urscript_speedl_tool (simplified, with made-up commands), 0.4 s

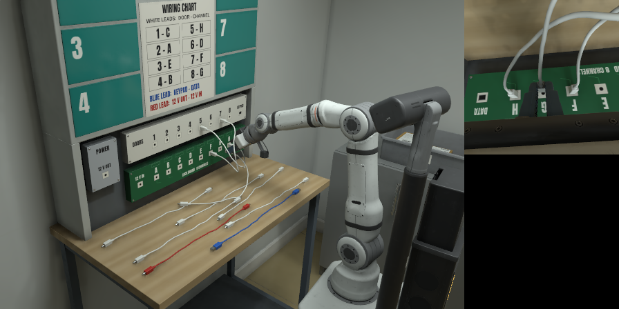R 10 657 1509, -56 68 48, -64 1 -76, 11. Base. Camera 774, 1 41 91, 100 -2 0

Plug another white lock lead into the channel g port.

speedl(in_tool([-0.034, 0.000, 0.034, -0.02, -0.02, -0.03]), a=5)
rq_move(255)
set_base([0.000, 0.000, 0.000])
